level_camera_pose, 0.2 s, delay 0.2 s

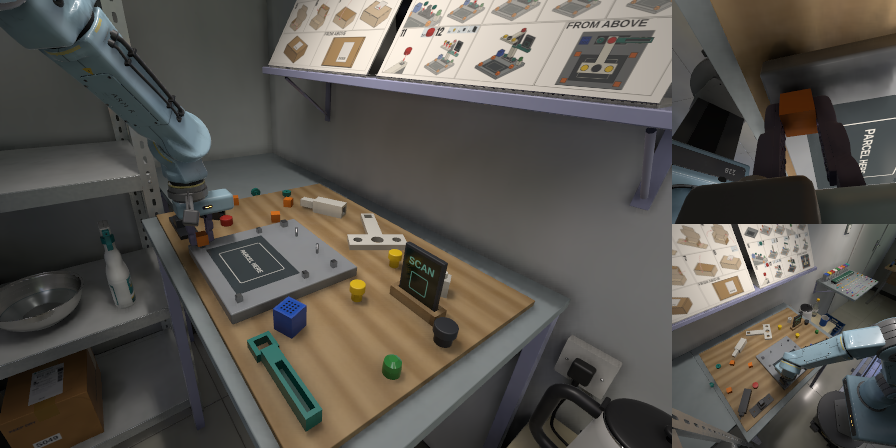R -265 333 584, 0 100 0, 81 0 58, 21. Camera 392, 2 44 90, 100 -5 0
R434583396500600500581500558021

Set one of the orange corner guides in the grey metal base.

R434585396500600499581500558000
